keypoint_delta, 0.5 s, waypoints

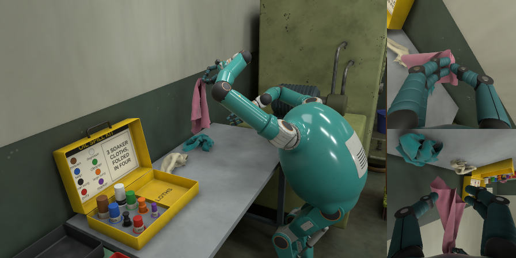R 177 601 1630, -89 41 -21, 23 0 -97, 51, tips 0 -34 145, 12 34 146, -12 33 147. L 39 346 1601, -86 45 23, -12 -63 77, 0, tips 0 6 141, 12 -10 145, -12 -10 145. Base. Camera 1643, -2 37 93, 100 6 0

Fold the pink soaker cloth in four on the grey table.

R485503483497494506497493497t500500500i500499500m500500500 L491500503495497488496498489t500478487i500520489m500522489
